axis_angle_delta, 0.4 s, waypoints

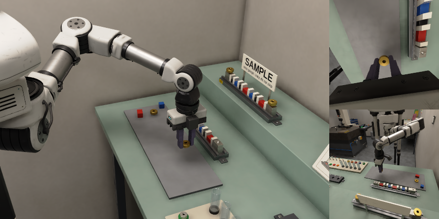R 677 -124 75, 1 0 -100, 95 -30 1, 26. Base. Camera 5 -752 751, 58 63 -52, 74 -67 1

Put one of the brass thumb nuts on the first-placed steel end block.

position: 7.9 7.2 1.3; rotation: -0.01 0.00 1.00 25.3; gripper: 1.7
base: 0.0 0.0 0.0
